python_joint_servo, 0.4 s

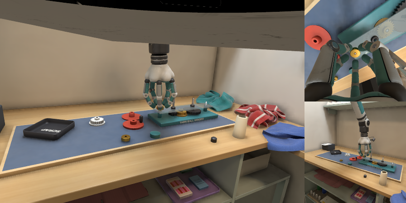R joints -11 58 84 -9 37 170, 660 91 85, 3 -9 -100, -89 -46 1, 34, tips 0 -25 146, 24 -8 147, 15 20 147, -15 21 147, -24 -8 147. Torso joints 861. Camera -28 181 289, 96 -8 -27, -7 -100 5
arm.servo_j([-0.187, 1.014, 1.463, -0.151, 0.652, 2.968])
arm.gripper.move(0.034)
arm.move_thumb(0.000, -0.025, 0.146)
arm.move_index(0.024, -0.008, 0.147)
arm.move_middle(0.015, 0.020, 0.147)
arm.move_ring(-0.015, 0.021, 0.147)
arm.move_little(-0.024, -0.008, 0.147)
torso.move(0.861)

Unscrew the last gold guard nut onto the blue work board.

arm.servo_j([-0.187, 1.033, 1.456, -0.154, 0.635, 2.972])
arm.move_thumb(0.000, -0.026, 0.147)
arm.move_middle(0.015, 0.021, 0.147)
arm.move_ring(-0.014, 0.020, 0.147)
arm.move_little(-0.023, -0.008, 0.147)
